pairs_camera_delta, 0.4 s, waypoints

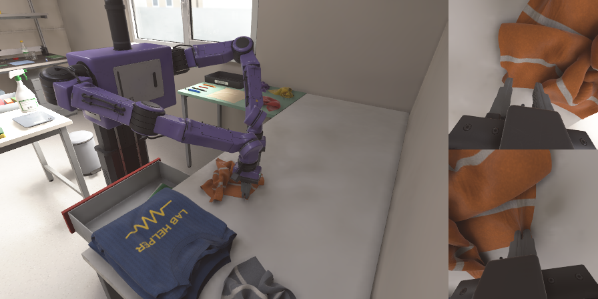R 81 168 947, 0 86 50, 94 18 -30, 3. L 119 58 1067, 0 86 51, -99 -6 9, 37. Base. Camera 1416, 0 -86 -50

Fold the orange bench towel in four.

R: position x=+0 y=+1 z=+0 rotation rx=+0.1 ry=+0.0 rz=+0.1 grip=-2 | L: position x=+6 y=+28 z=+9 rotation rx=+0.1 ry=+1.4 rz=+0.9 | base forward=+0 left=+0 turn_left=+0.0
